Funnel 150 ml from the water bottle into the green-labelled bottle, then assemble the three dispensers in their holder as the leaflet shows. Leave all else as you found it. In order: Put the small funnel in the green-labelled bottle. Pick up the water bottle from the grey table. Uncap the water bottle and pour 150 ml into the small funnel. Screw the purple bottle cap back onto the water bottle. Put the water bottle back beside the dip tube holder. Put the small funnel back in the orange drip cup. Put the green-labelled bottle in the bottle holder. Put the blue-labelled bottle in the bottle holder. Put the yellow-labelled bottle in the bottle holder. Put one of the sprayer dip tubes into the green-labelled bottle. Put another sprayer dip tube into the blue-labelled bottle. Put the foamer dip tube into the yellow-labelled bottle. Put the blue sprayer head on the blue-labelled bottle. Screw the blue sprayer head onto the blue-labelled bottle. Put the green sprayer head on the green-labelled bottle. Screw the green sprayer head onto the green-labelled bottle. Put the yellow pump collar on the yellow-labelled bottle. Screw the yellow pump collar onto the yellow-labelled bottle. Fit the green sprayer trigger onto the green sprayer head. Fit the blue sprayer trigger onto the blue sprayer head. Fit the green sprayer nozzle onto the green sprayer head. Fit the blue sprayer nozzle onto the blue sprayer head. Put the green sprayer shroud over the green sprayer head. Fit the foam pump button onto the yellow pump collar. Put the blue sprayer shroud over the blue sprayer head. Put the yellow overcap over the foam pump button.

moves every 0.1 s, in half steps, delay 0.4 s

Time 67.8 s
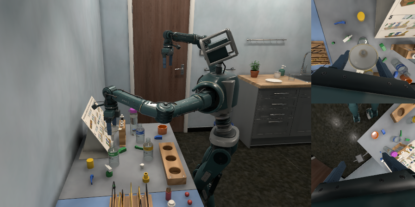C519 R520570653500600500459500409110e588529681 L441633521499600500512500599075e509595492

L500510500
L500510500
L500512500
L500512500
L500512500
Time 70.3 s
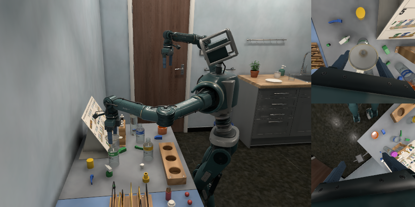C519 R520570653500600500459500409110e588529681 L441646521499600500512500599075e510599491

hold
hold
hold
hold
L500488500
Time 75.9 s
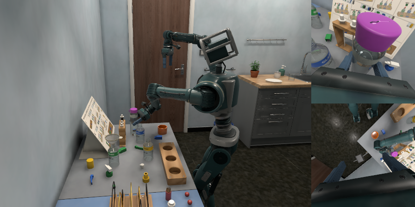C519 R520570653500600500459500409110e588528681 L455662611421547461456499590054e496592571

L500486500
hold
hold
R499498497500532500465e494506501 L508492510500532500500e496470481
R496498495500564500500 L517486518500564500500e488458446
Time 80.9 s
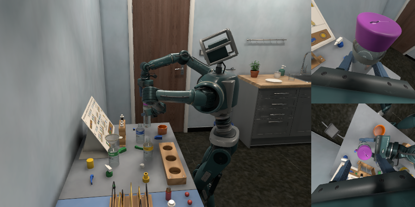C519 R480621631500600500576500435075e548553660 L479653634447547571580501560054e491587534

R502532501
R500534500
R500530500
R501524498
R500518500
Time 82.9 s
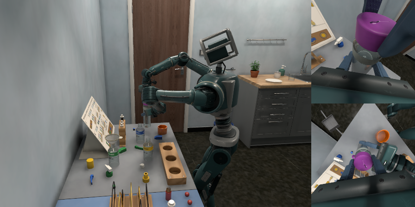C519 R482633631500600500589500454049e547557663 L478653634446547570579501561054e491587534

R500500500499394502500
R499498502501396503500
R499500502501396503500e499510509
R499498502501394503500
R500498500501394503500
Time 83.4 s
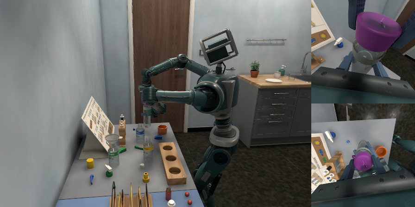C519 R483633631500600500592500538049e546562667 L479653634447546571580501559054e491588533

R500498500498396503500
R499500502498396503500
R499500502498394503500
R499498502498394503500
R499498502498396503500
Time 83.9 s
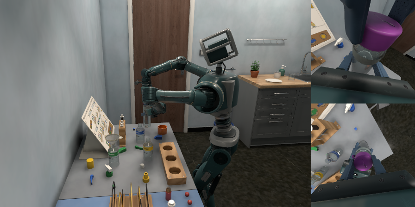C519 R483632631501600500521499598049e545566669 L479653634447546571580502559054e491588534

R500498500498396503500
R500500500498394503500e501506510
R500500500498394503500
R499498502496394502500
R499498502497396501500
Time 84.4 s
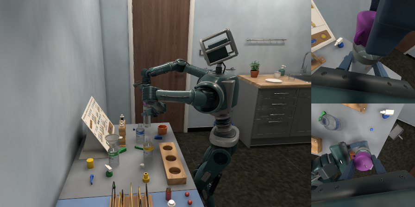C519 R483632631501600501431500573049e544570672 L479653634447547570580502559054e491587534

R499498502499396502500
R500498500498394503500 L501498498504500498500
R500498500497394501500
R499498502497396501500
R500498500499396502500
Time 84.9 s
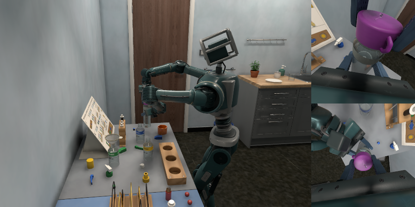C519 R483632631501600501401501484049e543573673 L479653634447547570580502559054e491587534

R500498500499394502500e502500504
R500500500499394502500
R500498500499402502500
R500498500500438500500 L500498500
R500500500500476500514
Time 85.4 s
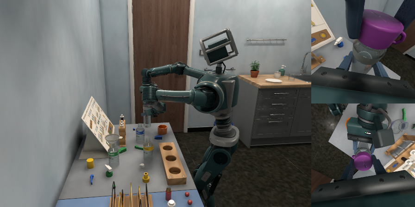C519 R482632631500600501457501410049e543576674 L479653634447547571580501559054e491587534

hold
hold
hold
hold
hold
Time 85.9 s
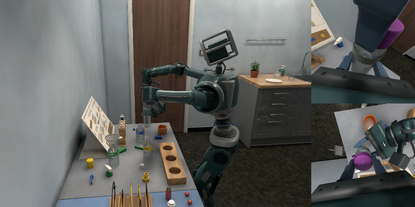C519 R482632631500600500522500402053e543577675 L479653634447547571580500560054e491588533

R500486500
R500472500500504500500
R501470498500516500500
R501480498500534500500
R500488500500566500500
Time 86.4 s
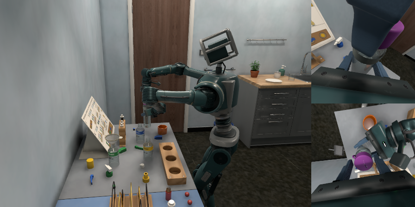C519 R482632631500600500522500402063e543577675 L479653634447547571580500559054e491588533

R502496501500594500500
R500500500500606500500
R500500500498608499500
R500500500498608499500
R502500501501610498500e503484495
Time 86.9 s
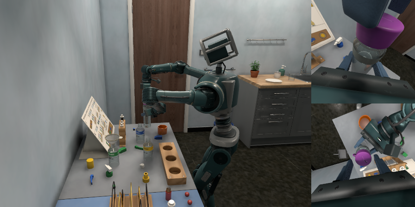C519 R482626631500600500495500400063e544574674 L479653634447547571580500559054e491588533

R501500498501610498500
R500500500500608500500
R500500500499608502500
R500500500498610499500
R500498500498610499500e504484493
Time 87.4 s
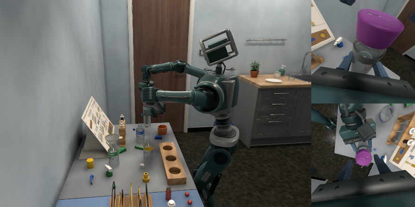C519 R483626631500600500414501450063e544571673 L479653634447547571580500559054e491588533

R500498500500610500500
R501498498500608500500
R501500498500608500500
R500502500500610500500
R500500500500610500500
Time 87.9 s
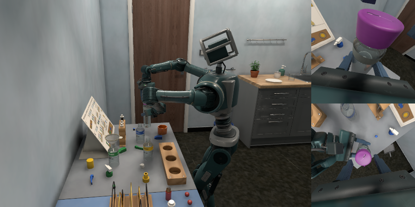C519 R482626631501600500411501546063e545568672 L479653634447547571580500559054e491588533

R500500500498608499500e505480489
R500500500498608499500
R500498500500610500500
R503500499501610498500
R501500498500608500500
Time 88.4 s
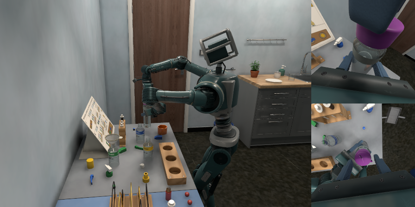C519 R482626631500600500492500600063e546564670 L479653634447547571580500559054e491588533

R500502500500604500500
R500512500498580499500
R500522500498550499500
R500526500500524500500
R500524500
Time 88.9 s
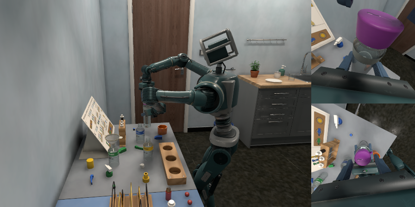C519 R482626631500600500580500560063e547559667 L479653634447547571580500559054e491588533

hold
R500504500
hold
R502500501500500500460
R502500501500500500460
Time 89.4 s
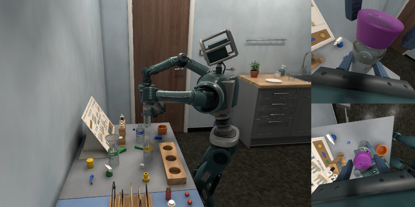C519 R482631631500600500598500522063e547559666 L479653634447547571580500559054e491588533

R500498500500500500460
R501498498500500500460 L500498500500498500500
R501500498500500500490
R501500498500500500490
R500500500500476500490
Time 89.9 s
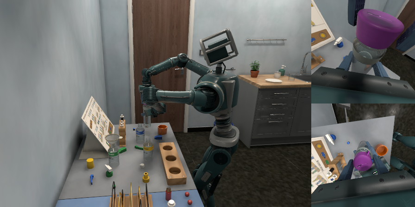C519 R482632631500600500598501522052e547560666 L479653634447547571580500559054e491588533

R500498500500434500500
R502498501500402500500
R502500501500392500500e496512509
R502500501502392501500
R501500498502392501500
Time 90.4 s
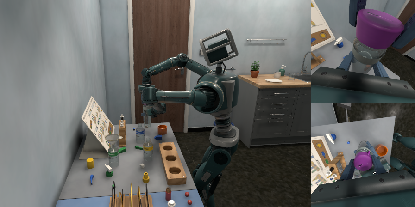C519 R482632631499600500596501528049e546560666 L479653634447546571580500560054e491588533

R500500500502390501500
R502498501502390501500
R501498503501392503500
R502498501501392503500
R499498502502390504500
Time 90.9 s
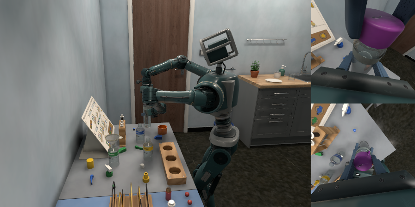C519 R482632631500600499533501594049e545564669 L479653634446546571580500560054e491588533

R500500500502390504500
R499500502502392504500
R499498502501392503500e501502503 L501500498
R499498502499390504500
R500498500501390503500
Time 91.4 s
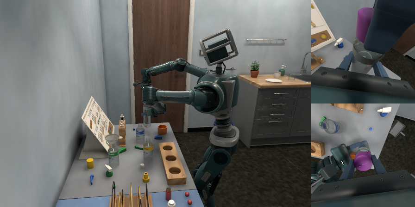C519 R483632631501600499438502578049e544569672 L479653634446546571580501560054e491588534

R502496501500416500500
R500490500500458500500
R500490500
hold
hold
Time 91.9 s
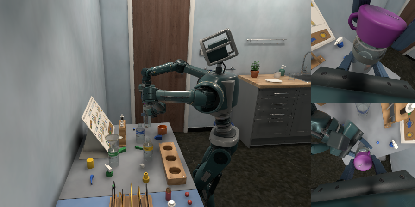C519 R483631631500600500401500489049e544572673 L479653634447547571580500560054e491588534

hold
R502476501
R502454501
R500444500
R501450498 L499496494
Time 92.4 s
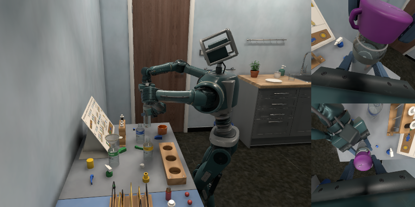C519 R482630631500600500404500471049e544572673 L479653634447547571580500560054e491588534

R501468498 L486486474
L473474451e513498430
L464468438e520496412
L464468435
L464466438e529486421
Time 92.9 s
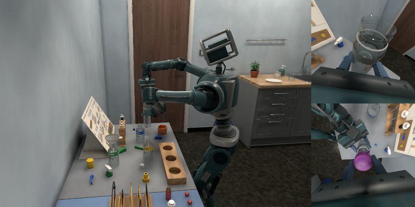C519 R482620631500600500404500471049e545567672 L479653633447547571580500560054e491588533

L465466441e531490427
L462462441e534486434
R500500500 L462460441e538494436
L464458442e540496436
L466456443e540496443
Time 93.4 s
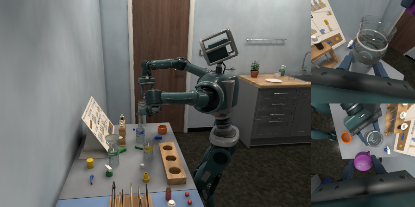C519 R483618631500600500404500471049e545567672 L470646618447547571580500560054e497585513

L466456443e539490452
L466454443499498502500e538488458
L464452445495496504500e535484466
L464452445492496504500e533486469
L467452445491496503500e532494471
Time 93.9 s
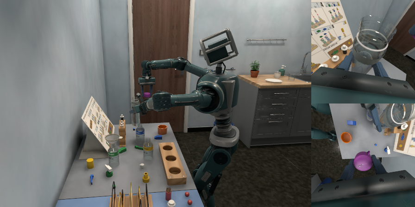C519 R482618631500600500404500471049e545567672 L460635603447547571580500560054e507583495

L469450446491494503500e529506471
L472450445488494504500e525512476
L474448445488494504500e523514479
L475446443487494506500e519518482
L478446442485492504500e518510483
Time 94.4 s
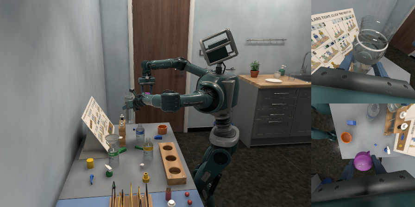C519 R482618631500600500404500471049e545567672 L451623588444549567578504562054e516580486

L482450440484492506500e520500484
L486450438483490508500e519502486
L493456431481490507500
L499464425479488506500
L504480421478488507500
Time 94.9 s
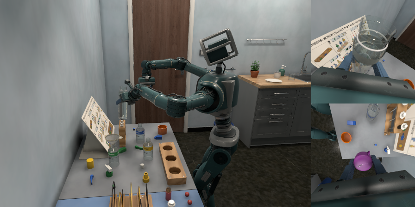C519 R482618631500600500404500471049e545567672 L445610572439555557574514565054e522583480

L507496421477488509500
L509512422478488507500
L508522423479488506500
L507532425479490506500
L503538427481490507500
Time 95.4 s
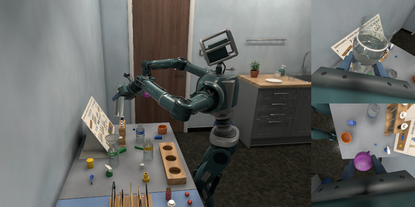C519 R482618631500600500404500471049e545567672 L444600553431560541567530568054e528587475

L500544431482492505500
L498546434482492505500
L497548436484492506500e530536494
L496548437485492504500
L492548440485492504500
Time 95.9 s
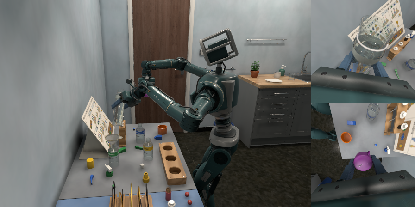C519 R482618631500600500404500471049e545567672 L445607533424561522558547567054e538596470

L489552440485492504500
L489552440488492504500
L487550441488494504500
L485550442488494504500e516514498
L484552444488494504500e511504498
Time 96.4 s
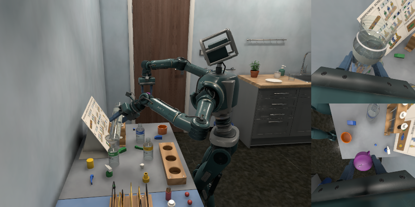C519 R482618631500600500404500471049e545567672 L444620516421560508551559563054e546604468

L483552446489494502500e504490498
L483552446489494502500e497480498
L481550449491496503500e491478499
L483546457493498503500e486474500
L491526475497498501500
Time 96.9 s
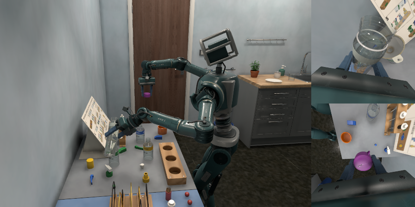C519 R482618631500600500404500471049e545567672 L439634500418557496545567559054e551607467

L498508492
hold
hold
L497492501490500501500
L494488498480500501500
